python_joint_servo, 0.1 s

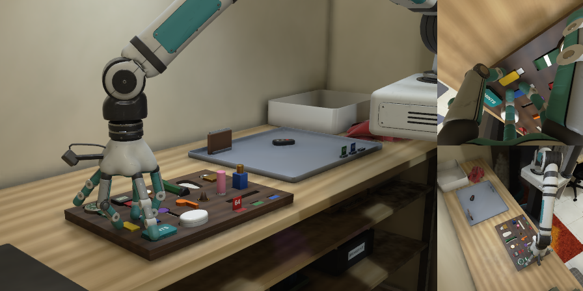R joints -45 56 76 0 48 146, 516 456 819, 0 0 -100, -19 -98 0, 35, tips 0 -26 147, 113 -36 129, 15 21 147, -15 20 147, -110 -36 132. Torso joints 679. Base. Camera -108 1140 1179, 52 -82 -24, -85 -53 -1
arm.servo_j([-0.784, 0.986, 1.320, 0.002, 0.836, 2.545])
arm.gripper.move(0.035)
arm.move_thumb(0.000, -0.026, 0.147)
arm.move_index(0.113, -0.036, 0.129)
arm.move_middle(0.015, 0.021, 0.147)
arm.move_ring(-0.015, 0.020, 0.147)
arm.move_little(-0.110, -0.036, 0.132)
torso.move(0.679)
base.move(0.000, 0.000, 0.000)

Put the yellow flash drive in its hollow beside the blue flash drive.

arm.servo_j([-0.768, 0.913, 1.396, 0.002, 0.833, 2.495])
arm.gripper.move(0.025)
arm.move_thumb(0.000, -0.021, 0.147)
arm.move_middle(0.012, 0.017, 0.147)
arm.move_ring(-0.012, 0.017, 0.147)
arm.move_little(-0.113, -0.037, 0.129)
